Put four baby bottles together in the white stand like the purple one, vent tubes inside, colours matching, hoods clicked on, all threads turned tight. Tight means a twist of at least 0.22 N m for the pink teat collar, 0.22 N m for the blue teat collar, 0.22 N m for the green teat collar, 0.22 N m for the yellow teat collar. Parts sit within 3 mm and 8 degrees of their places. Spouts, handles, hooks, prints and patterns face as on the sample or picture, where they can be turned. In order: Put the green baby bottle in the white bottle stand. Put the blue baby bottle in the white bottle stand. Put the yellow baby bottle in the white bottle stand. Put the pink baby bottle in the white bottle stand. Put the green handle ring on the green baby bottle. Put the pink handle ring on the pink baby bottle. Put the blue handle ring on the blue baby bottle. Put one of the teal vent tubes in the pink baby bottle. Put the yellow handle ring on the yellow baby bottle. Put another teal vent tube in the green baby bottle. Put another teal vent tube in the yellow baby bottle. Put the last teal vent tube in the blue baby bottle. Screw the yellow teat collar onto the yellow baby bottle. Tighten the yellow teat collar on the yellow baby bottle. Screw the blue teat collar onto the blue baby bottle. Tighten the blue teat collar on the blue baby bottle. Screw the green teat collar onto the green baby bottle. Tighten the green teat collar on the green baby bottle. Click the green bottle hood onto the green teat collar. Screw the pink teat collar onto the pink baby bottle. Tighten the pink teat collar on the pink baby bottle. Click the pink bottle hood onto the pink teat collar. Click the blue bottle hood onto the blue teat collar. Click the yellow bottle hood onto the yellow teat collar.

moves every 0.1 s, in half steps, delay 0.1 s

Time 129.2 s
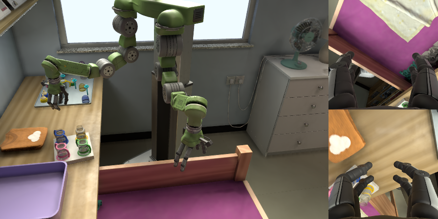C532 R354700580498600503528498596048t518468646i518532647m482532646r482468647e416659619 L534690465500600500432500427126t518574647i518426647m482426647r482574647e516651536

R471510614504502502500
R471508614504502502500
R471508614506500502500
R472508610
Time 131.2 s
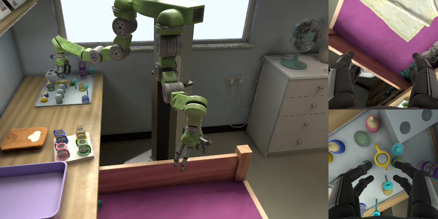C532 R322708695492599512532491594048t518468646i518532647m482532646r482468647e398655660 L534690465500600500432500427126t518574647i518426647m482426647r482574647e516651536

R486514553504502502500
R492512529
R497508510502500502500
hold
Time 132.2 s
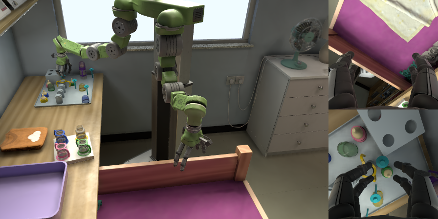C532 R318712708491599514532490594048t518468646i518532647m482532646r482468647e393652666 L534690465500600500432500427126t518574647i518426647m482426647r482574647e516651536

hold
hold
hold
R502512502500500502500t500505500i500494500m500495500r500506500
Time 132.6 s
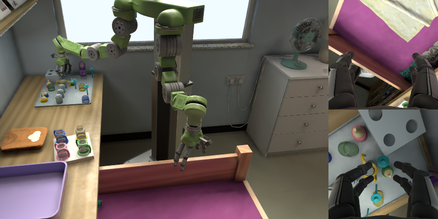C532 R318712708491599514532490594048t518468646i518532647m482532646r482468647e393652666 L534690465500600500432500427126t518574647i518426647m482426647r482574647e516651536

R504524502498500502500t500511500i500489500m500489500r500511500
R504520502498500502500t500511500i500488500m500489500r500512500
R502508502t500511500i500488500m500489500r500512500
Rt500511500i500488500m500488500r500512500
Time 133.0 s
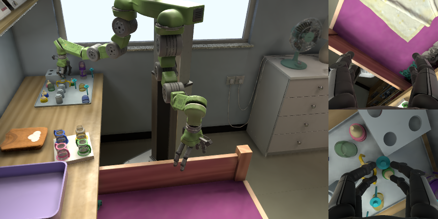C532 R318716708490599513532491594028t518478646i518522647m482522646r482478647e394653666 L534690465500600500432500427126t518574647i518426647m482426647r482574647e516651536

R502500500t500502499i500497499m500497499r500503499
Rt500505498i500491497m500492497r500508497
Rt500508496i500487494m500490495r500511495
Rt500509497i500486495m500489496
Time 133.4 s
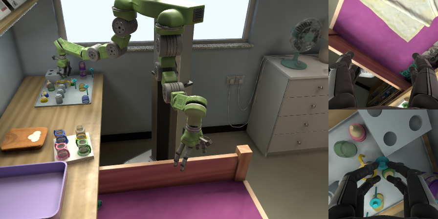C532 R318716708489599513532491594018t518483646i518517646m482515645r482486646e394654666 L534690465500600500432500427126t518574647i518426647m482426647r482574647e516651536

hold
Rm500497499
R502498500
R502494498
R504486496
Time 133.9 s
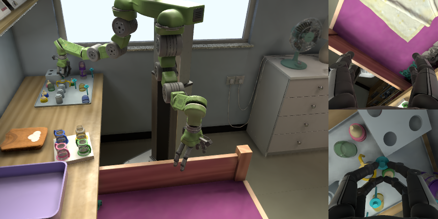C532 R318716708489599513532491594018t518483646i518516646m482507642r482494643e394654666 L534690465500600500432500427126t518574647i518426647m482426647r482574647e516651536

R506476494
R508470495
R509470493
R507474492
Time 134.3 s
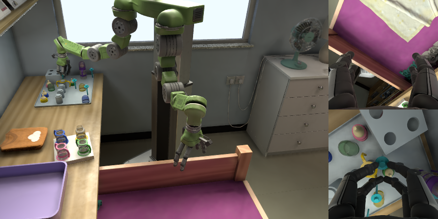C532 R319712707489599513532491594017t518483646i518516646m482507642r482494643e395654665 L534689465500600500432500427126t518574647i518426647m482426647r482574647e516651536

R504484496
hold
hold
hold
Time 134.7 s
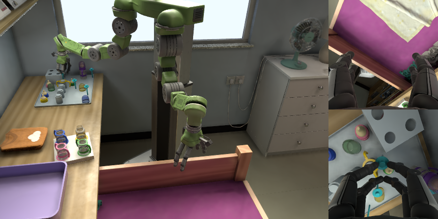C532 R320709706489599513532491594017t518483646i518516646m482507642r482494643e396653665 L534690465500600500432500427126t518574647i518426647m482426647r482574647e516651536

R504488500
R504472500
R502448496
R505426490
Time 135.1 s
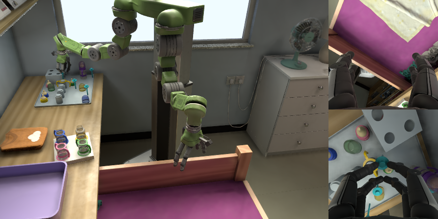C532 R320706706489599513532491594017t518483646i518516646m482507642r482494643e396652665 L534689465500600500432500427126t518574647i518426647m482426647r482574647e516651536

R506408476
R511406461
R515426433498500498500
R521456405
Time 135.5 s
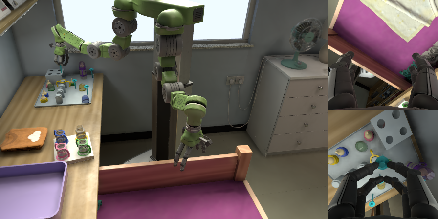C532 R321689701489598513532491594017t518483646i518516646m482507642r482494643e396647663 L534689465500600500432500427126t518574647i518426647m482426647r482574647e516651536

R524480392496500496500
R525494388
R525500388
R525500388496500498500
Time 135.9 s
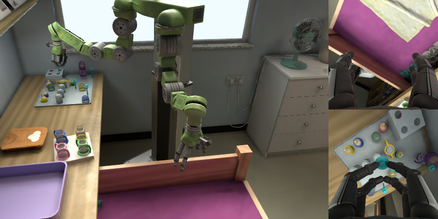C532 R325683680490599512532492594017t518483646i518516646m482507642r482494643e401647653 L534690465500600500432500427126t518574647i518426647m482426647r482574647e516651536

R525500388496500496500
R525502388496500496500
R525502388e523496462
R523500387496500498500
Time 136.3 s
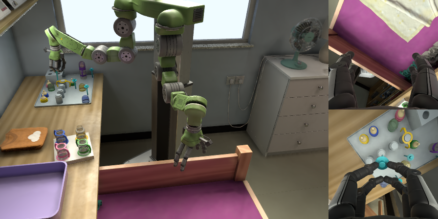C532 R330683656492599511532492594017t518483646i518516646m482507642r482494643e407649644 L534690465500600500432500427126t518574647i518426647m482426647r482574647e516651536

R523500387496500498500
R524502390496500498500
R524498392496500498500
R526500392496500498500
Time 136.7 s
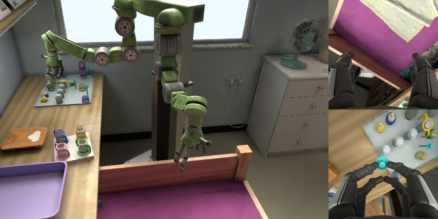C532 R335683631493599509532494595017t518483646i518516646m482507642r482494643e411648636 L534690465500600500432500427126t518574647i518426647m482426647r482574647e516651536

R526500390496500498500
R528500390496500498500
R530498392496500498500
R534500394496500498500
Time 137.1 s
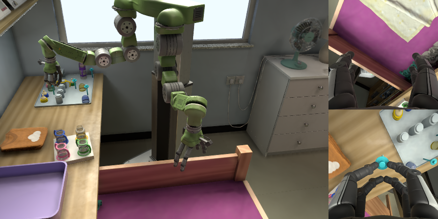C532 R340683610494600508532494595017t518483646i518516646m482507642r482494643e412648628 L534690465500600500432500427126t518574647i518426647m482426647r482574647e516651536

R536498394
R540498395496500498500
R542498397
R542498397496500498500
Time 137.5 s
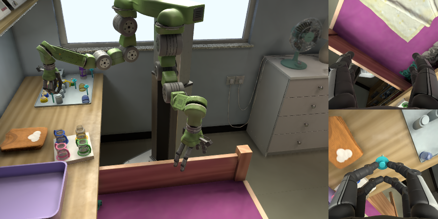C532 R349683584496600506532495595017t518483646i518516646m482507642r482494643e413647619 L534690465500600500432500427126t518574647i518426647m482426647r482574647e516651536

R544498397494500498500
R544498397
R544500399496500500500
R544498399496500498500
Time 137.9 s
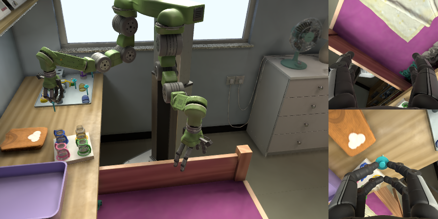C532 R358683562497600505532497595017t518483646i518516646m482507642r482494643e413647609 L534690465500600500432500427126t518574647i518426647m482426647r482574647e516651536

R544498399
R544498397496500500500
R544498397494500500500
R544498399494500498500
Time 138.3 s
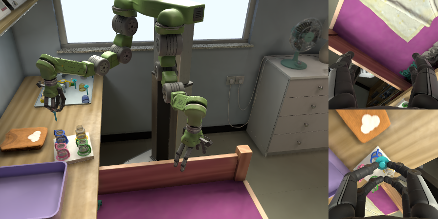C532 R368683539498600504532497595017t518483646i518516646m482507642r482494643e413645596 L534690465500600500432500427126t518574647i518426647m482426647r482574647e516651536

R544498399
R544500401496500500500
R537506413
R529514430494500500500
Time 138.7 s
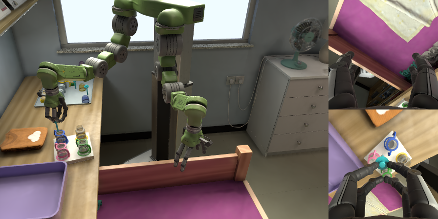C532 R378683517499600502532498595017t518483646i518516646m482507642r482494643e414641581 L534690465500600500432500427126t518574647i518426647m482426647r482574647e516651536

R519520457
R508520481
R502512496
Re500466502
